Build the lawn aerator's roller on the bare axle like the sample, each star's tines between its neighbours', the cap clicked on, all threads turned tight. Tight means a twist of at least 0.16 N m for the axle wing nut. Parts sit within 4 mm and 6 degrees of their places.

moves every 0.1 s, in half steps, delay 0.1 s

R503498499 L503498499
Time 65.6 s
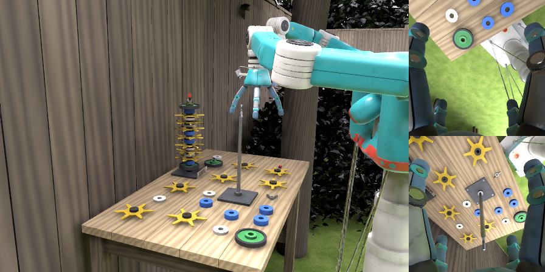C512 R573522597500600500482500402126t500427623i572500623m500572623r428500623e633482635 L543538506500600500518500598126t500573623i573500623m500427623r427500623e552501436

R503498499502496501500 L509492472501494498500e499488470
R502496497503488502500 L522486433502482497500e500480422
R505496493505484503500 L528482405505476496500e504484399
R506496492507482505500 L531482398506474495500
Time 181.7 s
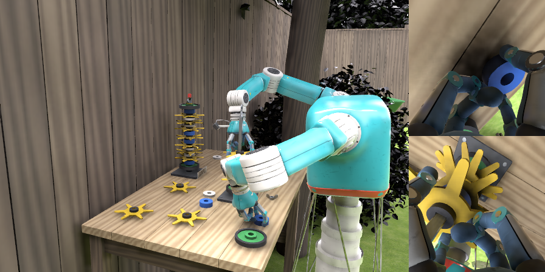C512 R537591575502598480565514574032t500437623i489500603m500482579r439500623e578523643 L544633511533594509546476586012t500543623i488500604m500517578r461500624e538562438

Ri499500499 Lt500491498
Lt500489497
R502494501i498500499 L500490500t500488497
R501474513i498500499 L500454500
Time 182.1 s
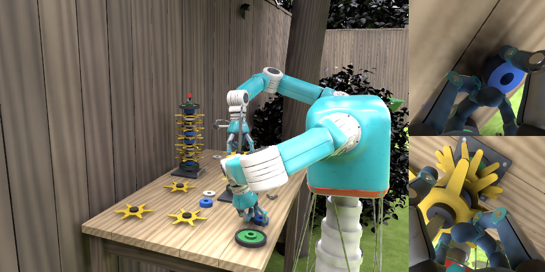C512 R537591575502598480565514574032t500437623i489500603m500482579r439500623e578523643 L544633511533594509546476586011t500542623i488500604m500517578r462500624e538561438

R499456526i499500499 L501414503500498500500
R499458550i500500499 L500398510500494500500
R500468568500502500500 L499398519500490500500
R509474576500506500500 L496398527500488500500
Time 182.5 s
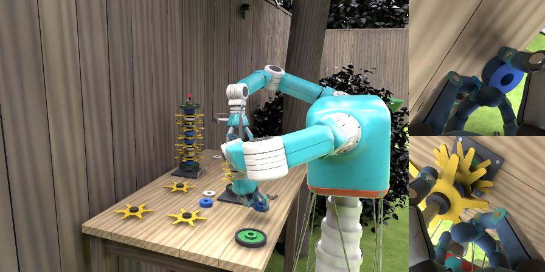C512 R536584581501598480565515574032t500437623i488500603m500482579r439500623e581520648 L544618512532594510544476586010t500541622i488500604m500517578r461500624e538554437

R524474575500512500500 L495398528500486500500
R543476565500518500500e552474559 L495400528500486500500e486460517
R555476557498524499500 L494400530500486500500e486460520
R560476553498526499500 L494400530500486500500
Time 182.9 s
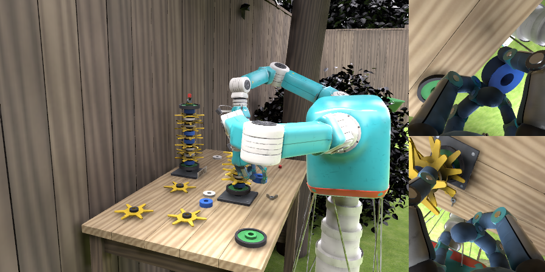C512 R541579598499598479572515568032t500437623i488500603m500482579r439500623e591516661 L543596519531594513535476590010t500541622i488500604m500517578r461500624e536545440

R562478552500526500500 L496402531500484500500
R563480550500526500500 L496402531500484500500
R563478550500526500500 L494400530501486498500
R563478550500528500500 L494400530501486498500
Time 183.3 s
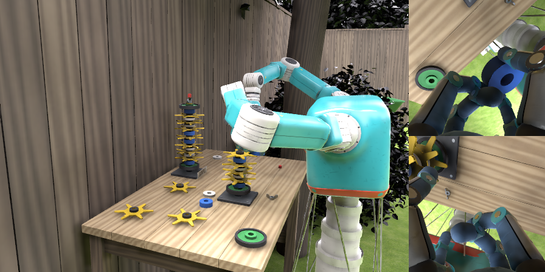C512 R554575609495598479584516552032t500437623i488500603m500482579r439500623e606512673 L541574525529594516525476594010t500541622i488500604m500517578r461500624e533537446

R564478551498528499500 L495400533500484500500
R563478553498526499500e589492536 L495402535500482500500
R562478552500526500500 L495404540500480500500e486456549
R561478549500526500500 L493410546500478500500e488452557
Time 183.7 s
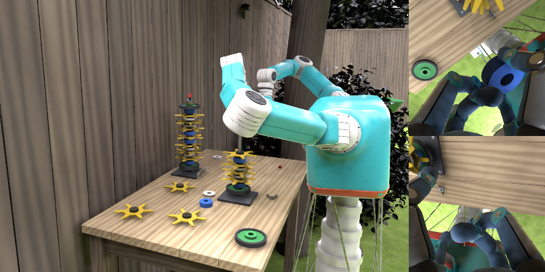C512 R568570621491597479593516533032t500437623i488500603m500482579r439500623e625509682 L540552533528594520513476596010t500541622i488500604m500517578r461500624e528530455

R563478550500526500500 L490414554499474502500e490452561
R563478550500526500500 L489430563500470500500
R563478550499526502500 L487448569500466500500
R562478552499526502500 L488470571502464501500
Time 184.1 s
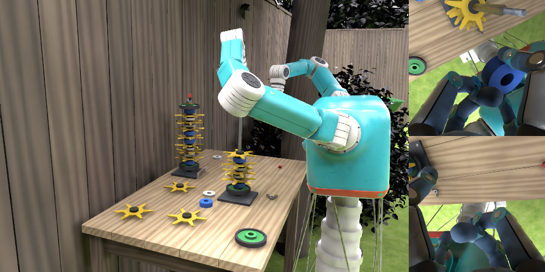C512 R581566632486597481598517514032t500437623i488500603m500482579r439500623e645511688 L538534545524594525494476597010t500541622i488500604m500517578r461500624e526520468

R558480547500524500500 L490488568502466501500
R537486528501516498500 L493496542500480500500
L498498513500494500500
L498498499
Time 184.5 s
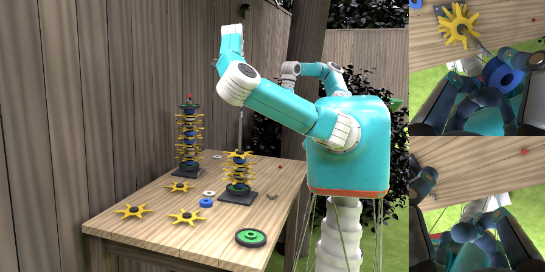C512 R593562642482597483598518497032t500437623i488500603m500482579r439500623e663517689 L535531558517594529472476593010t500541622i488500604m500517578r461500624e525515479

L501498498502500501500
hold
L501500498
L500512500
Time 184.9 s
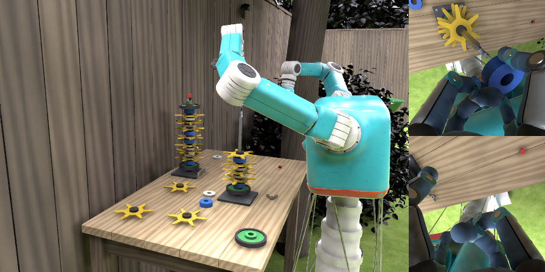C512 R593562642483597483598517497032t500437623i488500603m500482579r439500623e663517689 L535531558517594530472476593010t500541622i488500604m500517578r461500624e525515479

L501524503
L501528503
L500528500
L501530498
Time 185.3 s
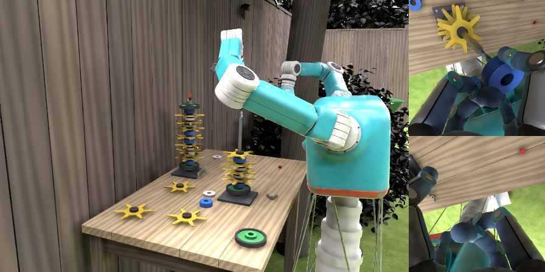C512 R592562642483597483598517497032t500437623i488500603m500482579r439500623e663517689 L535535559517594530472476593010t500541622i488500604m500517578r461500624e525518478

L501532498
L501534498
L503534499
L503538499
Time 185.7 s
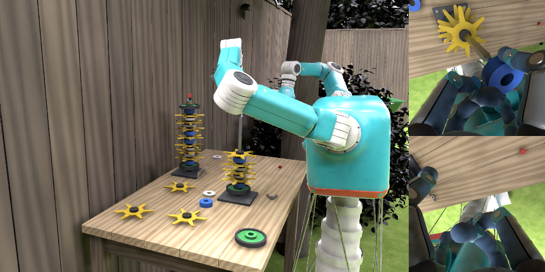C512 R592562642483597483598517497032t500437623i488500603m500482579r439500623e663517689 L535543559517594530472476593010t500541622i488500604m500517578r461500624e524521476

L501540498
L501546498
L502552501
L502560501e496522492
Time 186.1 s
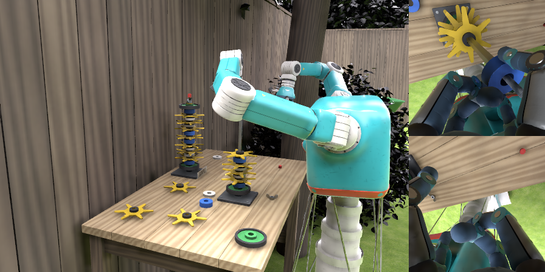C512 R592562642483597483598517497032t500437623i488500603m500482579r439500623e663517689 L535553559517594530472476593010t500541622i488500604m500517578r461500624e522526474

L501568498
L501574498t500501501
L501574498t500502502
L502574501t500501502
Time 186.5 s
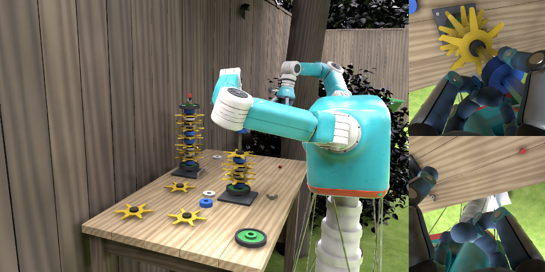C512 R592562642483597483598517497032t500437623i488500603m500482579r439500623e663517689 L534568559517594530472476593010t500541622i489500604m500517578r461500624e521532472

L502570501t500497502
L500554500t500492501
L500532500t500490500
L502514501
